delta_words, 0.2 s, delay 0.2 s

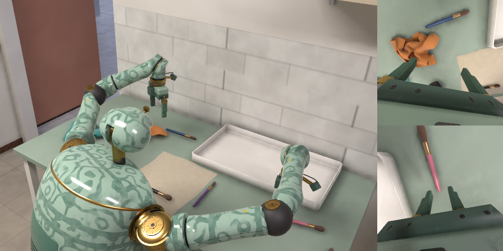R 354 904 1014, -2 100 0, -40 -1 -92, 38. L -115 801 1524, -1 100 -1, 47 0 -88, 110. Base. Camera 972, 1 50 87, 100 -2 0

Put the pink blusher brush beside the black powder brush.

R right 47 down 11 near 15 ccw 1 open 3 L right 3 away 1 ccw 13 B500500500
